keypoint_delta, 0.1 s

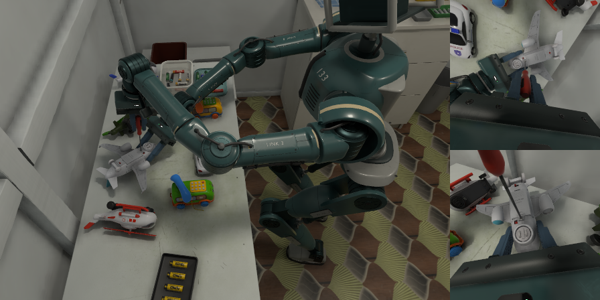R -263 821 633, -62 54 -57, -71 -8 70, 46. L -254 687 629, -15 99 -3, -96 -15 -24, 17. Base. Camera 1614, 0 79 62, 100 0 0

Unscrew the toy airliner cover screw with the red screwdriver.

R500499501493497505507498492 L500495500512501497492498503 B500500500
